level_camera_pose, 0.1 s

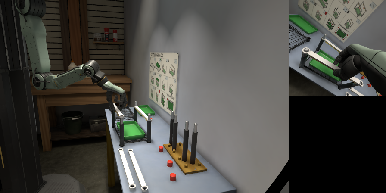R -154 308 1009, 3 100 1, 96 -4 29, 13, tips 18 40 149, 31 71 149, 8 72 150, -13 52 67. Base. Camera 476, 0 23 97, 100 -2 0
R462577502503600501596496529013t500500500i500500500m500500500r500500500 B500500500

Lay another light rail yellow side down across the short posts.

R461580502504600501595496529000t503528489i498486495m499485493
